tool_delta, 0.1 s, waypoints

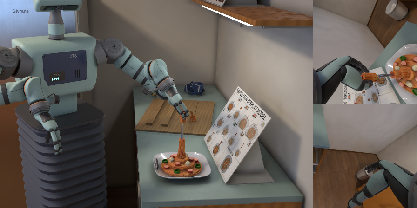R -337 536 1161, 0 100 0, 59 0 -81, 81, tips 13 -10 103, 18 89 104, 3 90 105. L 102 511 1397, 43 88 18, -39 0 92, 18, tips 12 -24 104, 18 -55 106, 3 -55 105. Base. Camera 752, 0 32 95, 100 0 0

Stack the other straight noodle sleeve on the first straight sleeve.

R501500500500500500500t500500500i500500500 L504501504500500500485t500495499i500504499m500502499 B500500500
